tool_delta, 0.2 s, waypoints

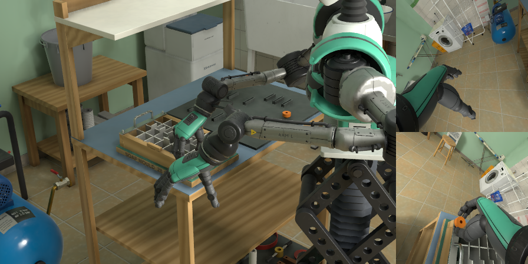R -51 938 1620, 0 100 2, -84 1 -54, 30, tips 14 24 124, 24 69 125, 6 69 125, -10 40 59, -22 41 53. L -43 764 1135, 0 100 0, 98 0 -22, 96, tips 15 12 123, 21 -106 124, 4 -106 125, -13 -107 122, -28 -104 102. Base. Camera 1833, -1 47 88, 100 3 0

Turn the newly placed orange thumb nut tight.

R499500500499501442499t500502500i500500500m500500500r500500504l501499504 L500500500
